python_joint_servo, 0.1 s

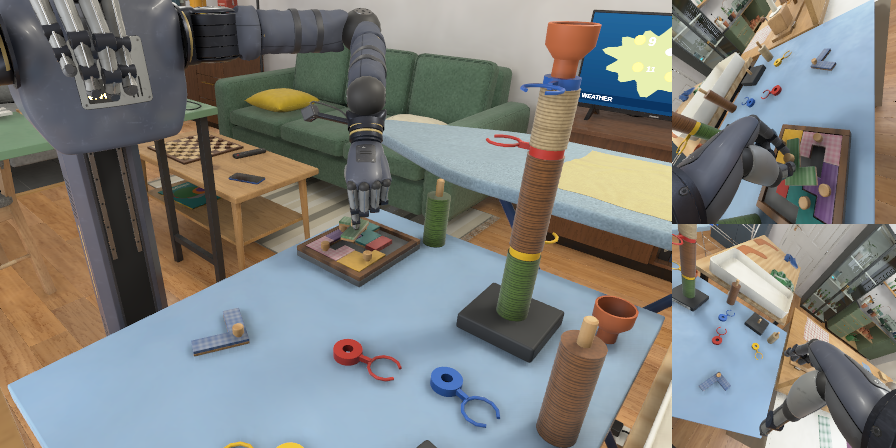R joints 114 38 -79 111 81 -96 72, 497 -110 370, 0 0 -100, 100 0 0, 96, tips 15 -12 123, 21 106 124, 4 106 125, -13 107 122, -28 104 102. L joints 93 74 -110 117 80 -38 5, 477 270 75, -1 0 -100, -77 64 1, 3, tips 15 -34 125, 15 -61 126, 6 -44 72, -10 -41 64, -21 -39 58. Torso joints 615. Base. Camera 1050 -252 462, -69 57 -46, 63 77 1
right.servo_j([1.992, 0.658, -1.382, 1.930, 1.422, -1.680, 1.248])
right.gripper.move(0.096)
right.move_thumb(0.015, -0.012, 0.123)
right.move_index(0.021, 0.106, 0.124)
right.move_middle(0.004, 0.106, 0.125)
right.move_ring(-0.013, 0.107, 0.122)
right.move_little(-0.028, 0.104, 0.102)
left.servo_j([1.625, 1.299, -1.913, 2.040, 1.399, -0.670, 0.087])
left.gripper.move(0.003)
left.move_thumb(0.015, -0.034, 0.125)
left.move_index(0.015, -0.061, 0.126)
left.move_middle(0.006, -0.044, 0.072)
left.move_ring(-0.010, -0.041, 0.064)
left.move_little(-0.021, -0.039, 0.058)
torso.move(0.615)
base.move(0.000, 0.000, 0.000)

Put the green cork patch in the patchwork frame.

right.servo_j([1.992, 0.658, -1.383, 1.931, 1.422, -1.678, 1.249])
left.servo_j([1.498, 1.302, -1.783, 2.138, 1.024, -0.792, 0.647])
left.gripper.move(0.000)
left.move_thumb(0.015, -0.036, 0.125)
left.move_index(0.015, -0.058, 0.126)
left.move_middle(0.006, -0.044, 0.071)
left.move_little(-0.021, -0.039, 0.057)
